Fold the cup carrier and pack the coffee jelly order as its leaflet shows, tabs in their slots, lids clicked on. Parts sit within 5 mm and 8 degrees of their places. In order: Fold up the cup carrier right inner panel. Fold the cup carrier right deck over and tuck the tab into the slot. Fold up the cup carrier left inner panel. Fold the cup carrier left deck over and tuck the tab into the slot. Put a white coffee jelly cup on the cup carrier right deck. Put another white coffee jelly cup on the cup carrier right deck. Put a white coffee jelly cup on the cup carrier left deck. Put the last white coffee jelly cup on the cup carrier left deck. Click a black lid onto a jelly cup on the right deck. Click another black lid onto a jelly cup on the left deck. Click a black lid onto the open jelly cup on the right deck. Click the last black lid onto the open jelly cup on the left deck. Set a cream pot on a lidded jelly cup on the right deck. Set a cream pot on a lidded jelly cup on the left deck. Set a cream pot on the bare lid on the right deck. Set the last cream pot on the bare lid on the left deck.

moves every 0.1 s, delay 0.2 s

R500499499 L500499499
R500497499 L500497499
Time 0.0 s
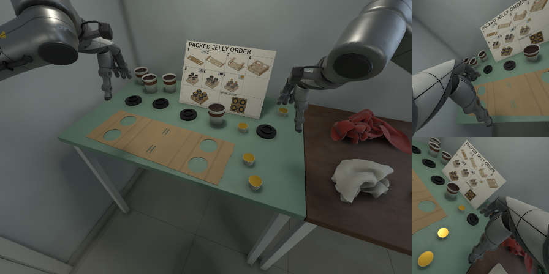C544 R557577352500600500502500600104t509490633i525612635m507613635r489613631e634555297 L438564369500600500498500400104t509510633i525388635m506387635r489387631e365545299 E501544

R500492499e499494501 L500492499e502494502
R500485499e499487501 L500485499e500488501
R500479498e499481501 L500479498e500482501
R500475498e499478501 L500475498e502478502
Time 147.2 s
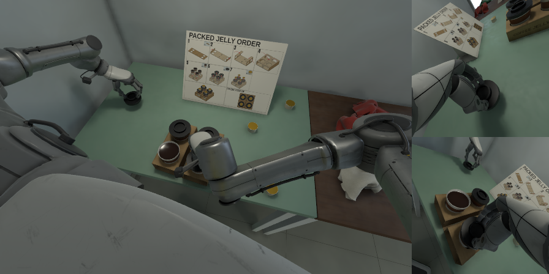C557 R493640318500600500472500596044t514520634i525580635m507580635r489546560e590580295 L416650400499600500402499481041t514478634i526421635m507420635r489454560e373558321 E528557

R500498499 L529484458499516499500t499490498
Rt500499500i500501500m500501500 L529485458499517499500t499490498e498483498
Rt500499500i500502500m500501500 L529485458499518499500t499490498e500485500
R501495499t499497500i500504500m500503500 L529485458499518500500t499490498
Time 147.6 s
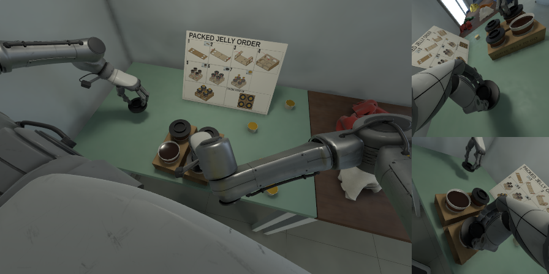C557 R493640319500600500471500596047t513518634i526581635m507582635r489546560e590580296 L426644385499600501400499500041t514478634i526421635m507420635r489454560e370550318 E528557

R502488499i500503500 L528486458499518500500t498490498
R509487499i500502500r500499504 L528486459499518499500t498490498
R521493500i500501500m500501500r500499506 L529486458499518499500t498490498
R534501501t500501500m500501500r500499506e532493487 L530487458499517500500t498490498
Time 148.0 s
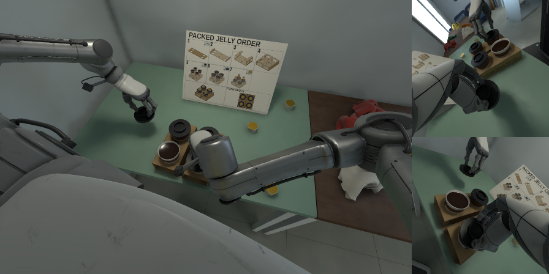C557 R494637319500600500471500596053t513516634i526584635m507585635r489546560e592578296 L440637365499600501404499529041t514478634i526421635m507420635r489454560e370541317 E528557

R544507502i500501500r500499506e540493481 L530488458500517500500t498490498
R549511502r500499505e544495475 L530490457500516499500t498490498
R551514502r500499504e543497471 L530492457499515499500t498490498
R551515502e541496469 L527496459499513500500t498490498
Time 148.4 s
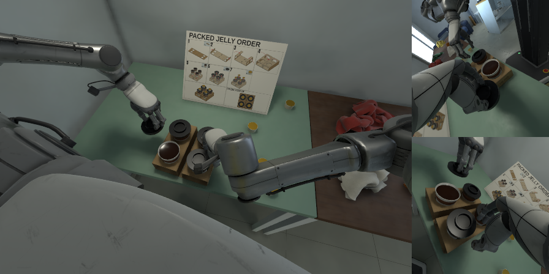C557 R507638320500600500471500596053t513516634i526585635m507585635r489545567e603576291 L451633349499600501413499550041t514478634i526421635m507420635r489454560e371541318 E528557

R550516502501500500500e538495468 L524502464499511500500t498490498
R550516502r500500501 L519507472499507500500t498490498
R550516503 L512512483500504499500t498490498
R547515502 L505510492t497490498
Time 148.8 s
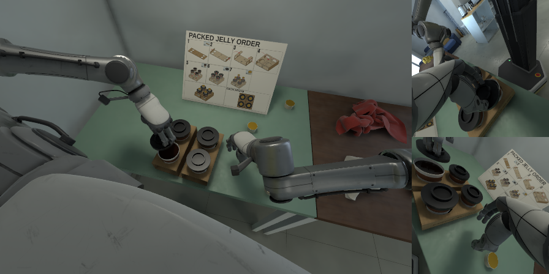C557 R528644321500600500471500596053t513516634i526585635m507586635r489544571e621574277 L462632332499600500425499566041t514478634i526421635m507420635r489454560e372548321 E528557

R541514501 L501505496t497490498
R532512501e514495481 Lt497490498
R520511500 Lt497489498
R510508500 Lt497488498
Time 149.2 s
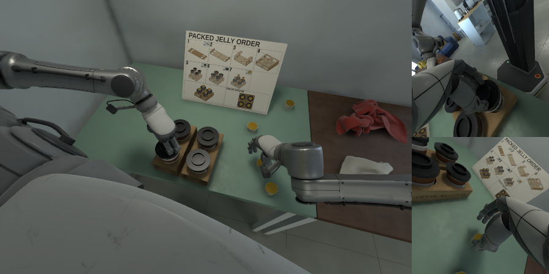C557 R550652323500600500471500596053t513516634i526585635m507586635r489544571e634572261 L465636328500600500428500569042t514479634i526421635m507420635r489454560e372554322 E528557

Lt497488498i499504500
R501500499 Lt497488498
Lt497488498
Lt497488498
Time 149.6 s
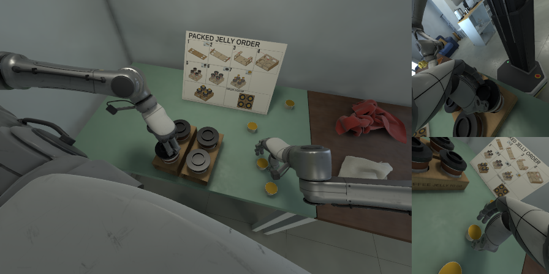C557 R554655323500600501471499596053t513516634i526585635m507586635r489544571e635573259 L465636328500600500428500569043t514479634i526420635m507420635r489454560e372554322 E528557

Lt497488497
R500499499 Lt497488497
L500500500t497488497
Lt497488498
